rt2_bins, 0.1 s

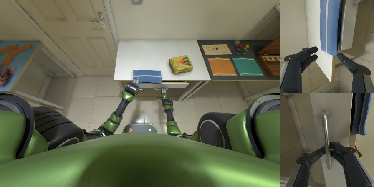R 550 -240 696, 98 0 -19, 19 0 98, 0, tips 0 -5 143, 12 3 144, -12 3 144. L 521 30 870, 84 -12 -53, -53 7 -85, 50, tips 0 34 145, 12 -33 147, -12 -33 147. Base. Head 0 66. Camera 95 -1 1602, 40 0 -91, 0 -100 0

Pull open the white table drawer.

0 123 128 128 128 128 128 255 128 128 128 128 128 128 128 128 128 128 128 128 128 128 128 154 128 128 128 128 128 128 128 128 128 128 128 128 128 128
